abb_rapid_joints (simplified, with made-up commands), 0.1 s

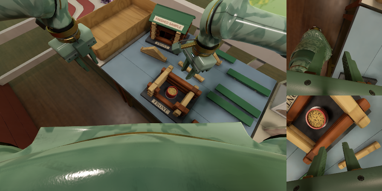R joints 85 50 -78 128 125 -120 12, 382 -192 971, 0 0 -100, 96 27 0, 33. L joints 106 51 -93 124 130 -109 -22, 400 198 1014, 1 0 -100, 76 -65 0, 36. Torso joints 314. Base. Camera 133 -2 1325, 39 -1 -92, -3 -100 0
T_ROB_R: MoveAbsJ [84.8,50.2,-77.7,128.1,125.2,-119.7,11.9], v10, fine, tool0;
T_ROB_R: g_MoveTo 33.3;
T_ROB_L: MoveAbsJ [106.0,50.8,-93.4,124.3,130.2,-108.9,-22.2], v10, fine, tool0;
T_ROB_L: g_MoveTo 35.8;
Set_torso [313.8];
Set_base [0.0,0.0,0.0];

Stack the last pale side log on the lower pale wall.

T_ROB_R: MoveAbsJ [85.8,51.9,-78.3,125.6,125.0,-118.5,16.7], v100, fine, tool0;
Set_base [0.1,-0.1,0.0];
